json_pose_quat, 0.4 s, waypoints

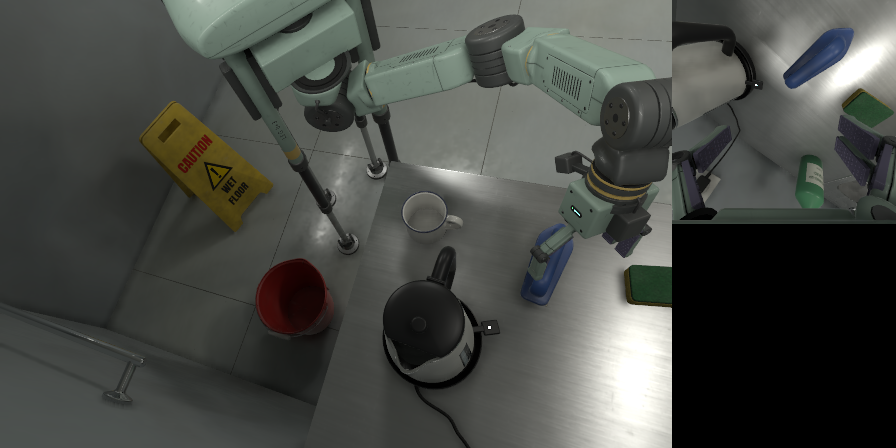R 789 146 215, 22 -26 -94, 12 96 -24, 120. Camera 877 -108 876, -44 -2 -90, 44 87 -24
{"arm": {"position": [0.789, 0.146, 0.215], "rotation": [0.120, 0.043, 0.984, -0.128], "gripper": 0.120}}

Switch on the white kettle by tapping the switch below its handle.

{"done": true}
